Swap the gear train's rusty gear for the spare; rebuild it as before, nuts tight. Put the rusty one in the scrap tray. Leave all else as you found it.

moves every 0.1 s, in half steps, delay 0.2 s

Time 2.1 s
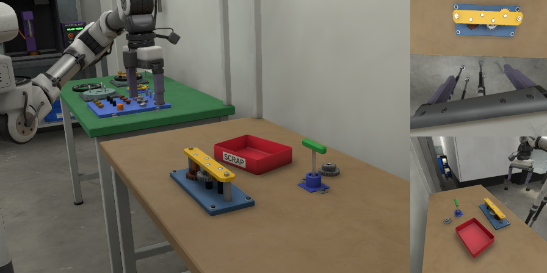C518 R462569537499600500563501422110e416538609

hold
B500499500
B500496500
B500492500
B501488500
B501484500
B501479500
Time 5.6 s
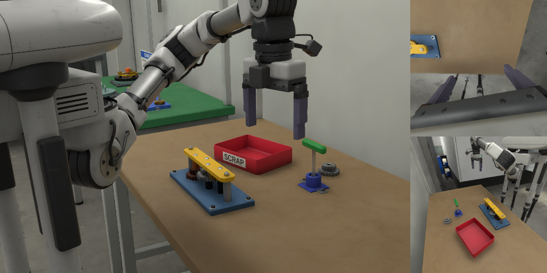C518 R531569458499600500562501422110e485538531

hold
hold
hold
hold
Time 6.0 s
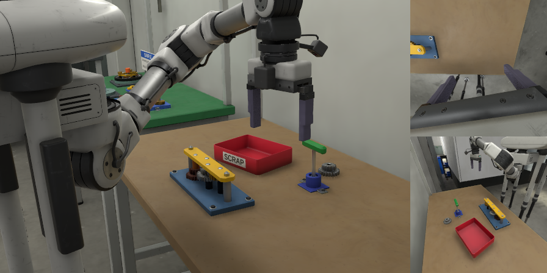C518 R532569456499600500562501422110e487538529

hold
R495508514500502500495
R488518531500504500483
R482532557500506500500
R474542576500508500477
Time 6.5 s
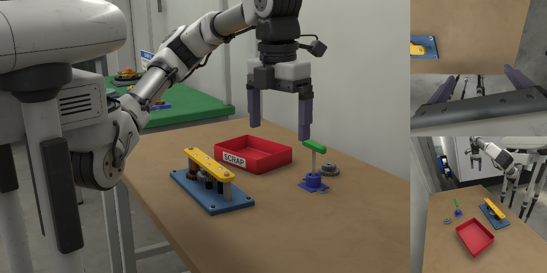C518 R531570457499600500562501421110e486538530

R469548587500510500500e422544556
R468552591502510501486e399522549
R467552593502510501500e387510539
R467552593500512500487e392522533
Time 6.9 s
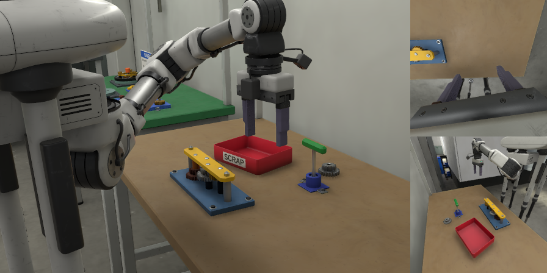C518 R527577469499600500558500418080e475548540

R467552593500512500500e393520524
R467552593502510501486e398524518
R467552593503510500500e400514506
R468552591503510500489e406524504
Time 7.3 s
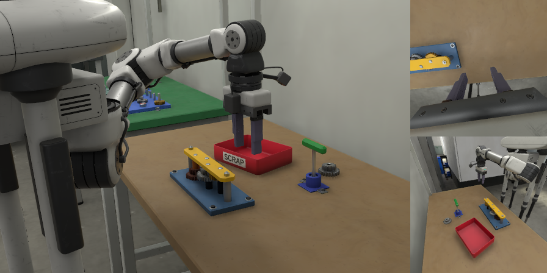C518 R519589492499600500550500413053e452552547

R469550587500510500500e420534502
R473550575500510500500e428518495
R484544551e450500492
R492534524
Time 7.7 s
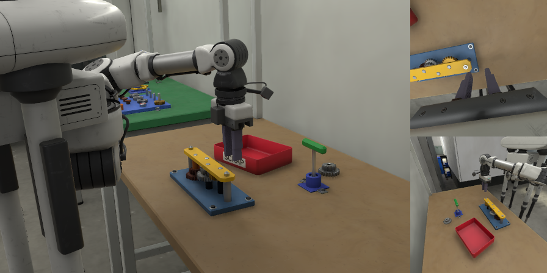C518 R512599508499600500544501410028e432558549

R497520508
hold
hold
hold
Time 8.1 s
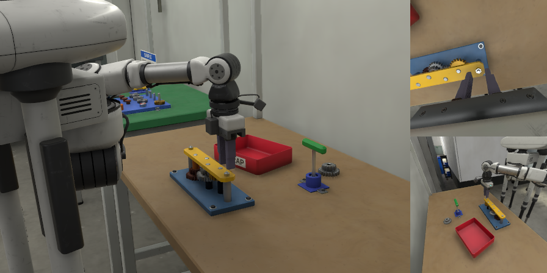C518 R509608517499600500541500409028e425559548

R501512498500502500500
R500524497
R498526499
R498520499
